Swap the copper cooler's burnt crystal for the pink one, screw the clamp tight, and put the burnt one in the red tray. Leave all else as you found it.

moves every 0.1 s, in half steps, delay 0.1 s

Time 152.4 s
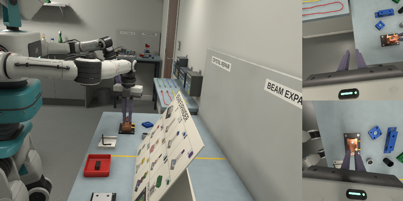C518 R478612504500600500600500497016e451539434 L464590570534594502507500400025e381542612

R500500500500384500500
R500500500500384500500
R500500500500384500500
R500500500500384500500
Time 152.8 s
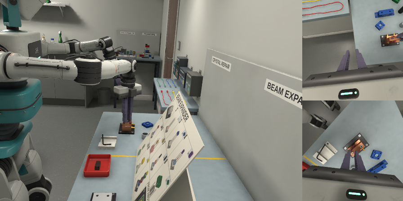C518 R478612504500600500565500576016e451539434 L464590570534594502507500400025e381542612

R500500500500384500500
R500500500500386500500
R500500500500386500500
R500500500500384500500
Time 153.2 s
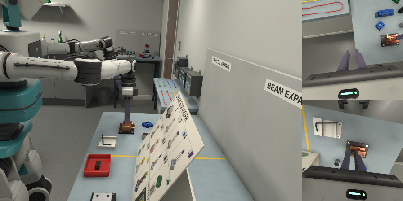C518 R478612504500600500483500598016e451539433 L464590570534594502507500400025e381542612

R500500500500392500484
R502500499500434500500
R502500499499478498500
R500500500
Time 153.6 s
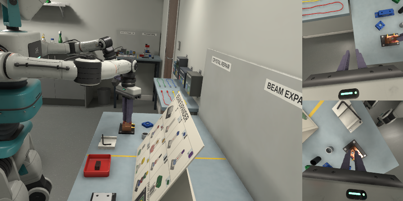C518 R478612504500600501428500569011e451539433 L464590570534594502507500400025e381542612

R500500500500500500500
hold
R500500500500508500500
R500500500500550500500
R500500500500592500500
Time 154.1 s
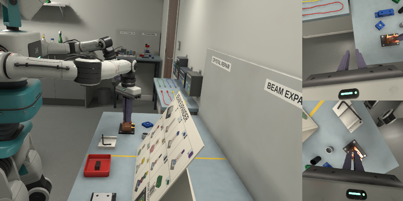C518 R478612504500600500429500571009e451539433 L464590570534594502507500400025e381542612

R500500500500612500500
R500500500500616500500
R500500500500616500500
R500500500500616500500
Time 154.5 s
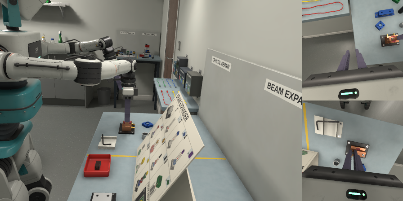C518 R478612504500600500501500600009e451539434 L464590570534594502507500400025e381542612

R500500500500616500500
R500500500500614500500
R500500500501614502500
R500500500501616502500
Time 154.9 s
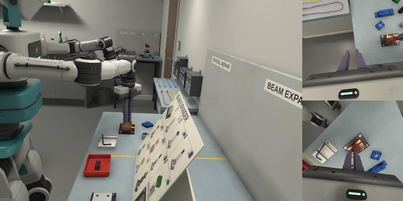C518 R478612503500600500578500563009e451540434 L464590570534594502507500400025e381542612

R500500500500616500500
R500500500500616500500
R500500500500616500500
R500500500500616500500
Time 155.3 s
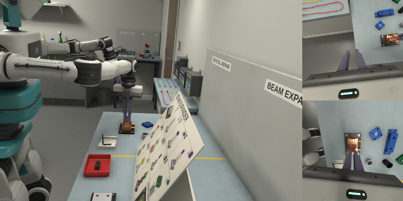C518 R478612503500600500598500479009e451540434 L464590570534594502507500400025e381542612

R500500500500616500500
R500500500500616500500
R500500500500616500500
R500500500500616500500
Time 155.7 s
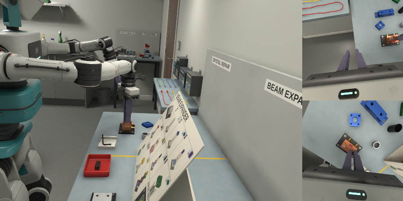C518 R478612504500600500546500411009e451540434 L464590570534594502507500400025e381542612

R500500500500616500500
R500500500500616500500e501492502
R500500500500616500500 Le500500500
R500500500500616500500
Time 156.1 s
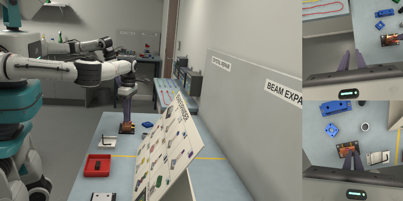C518 R478612504500600500460500408009e451540433 L464590570534594502507500400025e381543612

R500500500500616500500
R500500500500608500500
R500500500500568500500
R500500500500524500500
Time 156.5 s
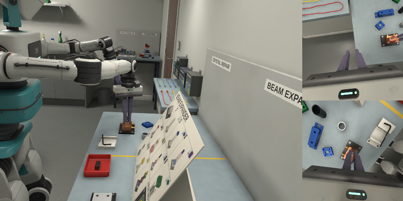C518 R478612504500600500405500470009e451539433 L464590570534594502507500400025e381542612

hold
hold
R500500500500500500510
R500500500500500500507
hold
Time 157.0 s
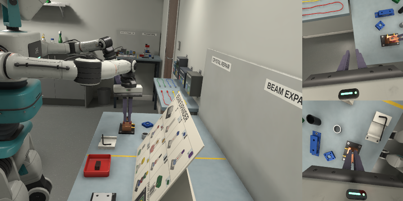C518 R478612504501600500402501480009e451539433 L464590570534594502507500400025e381542612

hold
R500498500500474500500
R500492500500428500500
R500488500500396500500
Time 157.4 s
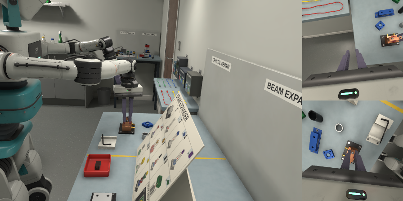C518 R478612504500600500406500465016e451539433 L464590570534594502507500400025e381542612

R500486500498386501500
R500488500498384501500
R500490503500384500500
R499492506502384499500
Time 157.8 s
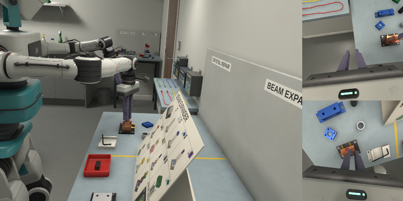C518 R478609504500600500466500406016e451538434 L464590570534594502507500400025e381542612

R498496511500384500500
R499500516500384500500
R500500520500384500500
R501500522500384500500
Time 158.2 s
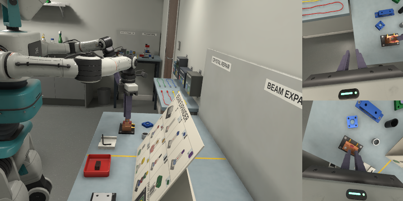C518 R478608506500600500552500414016e451538436 L464590570534594502507500400025e381542612

R498500524500384500500
R498500524500384500500
R500500523500384500500
R499500518500384500500
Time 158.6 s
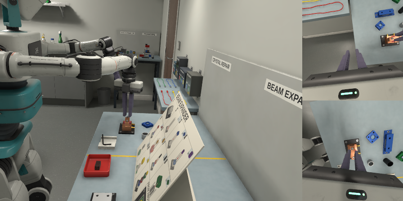C518 R478608512500600499599500487016e450538442 L464590570534594502507500400025e381542612

R499500516502384499500
R500502510502384499500
R501504504500386500500
R501506502500386500500
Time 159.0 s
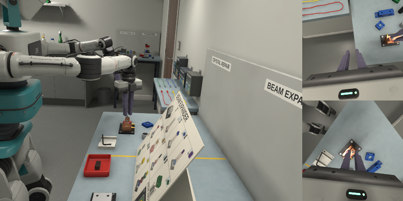C518 R478609514500600500573500568016e449538445 L464590570534594502507500400025e381542612

R500508500500384500500
R499508498500384500500
R500508500500384500500
R500508500500384500500
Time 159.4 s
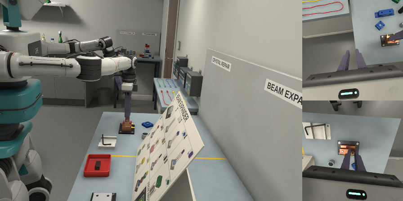C518 R478610515500600500493500600016e449539445 L464590570534594502507500400025e381542612

R500506500499384498500
R500502500499410498484
R500500500500458500500
hold
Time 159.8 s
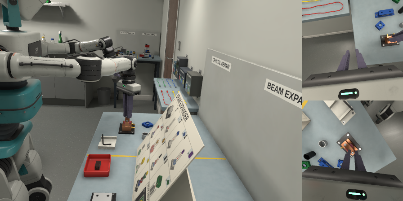C518 R478611515500600500428500570016e449539445 L464590570534594502507500400025e381542612

hold
hold
hold
R500500500500526500500
R500500500500574500500
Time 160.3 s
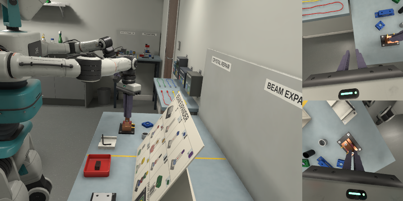C518 R478611514500600500428500569009e449539445 L464590570534594502507500400025e381542612

R500500500500606500500
R500500500500614500500
R500500500500614500500
R500500500500616500500
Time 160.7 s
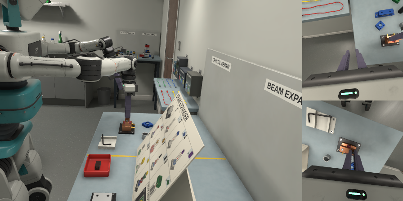C518 R478611515500600500489500599009e449539445 L464590570534594502507500400025e381542612

R500500500500616500500
R500500500500616500500
R500500500500616500500
R500500500500616500500
